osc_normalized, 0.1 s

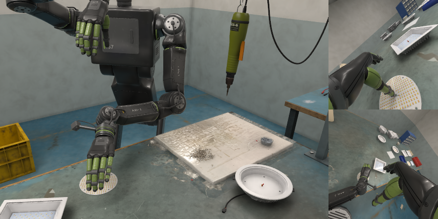R 424 44 406, 0 0 -100, 100 0 0, 96, tips 15 -12 123, 21 106 124, 4 106 125, -13 107 122, -28 104 102. L 611 76 44, 45 11 -89, -87 -17 -46, 96, tips 15 12 123, 21 -106 124, 4 -106 125, -13 -107 122, -28 -104 102. Camera 1239 382 591, -90 -15 -41, -17 99 2

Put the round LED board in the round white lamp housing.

[-0.002, 0.001, 0.001, 0.000, 0.000, 0.000, -1.00, 0.000, 0.000, 0.000, 0.000, 0.000, 0.000, 0.000, 0.000, 0.000, 0.000, 0.000, 0.000, 0.000, 0.000, 0.000, -0.013, -0.003, -0.015, 0.000, 0.000, 0.000, -1.00, 0.000, 0.000, 0.000, 0.000, 0.000, 0.000, 0.000, 0.000, 0.000, 0.000, 0.000, 0.000, 0.000, 0.000, 0.000]
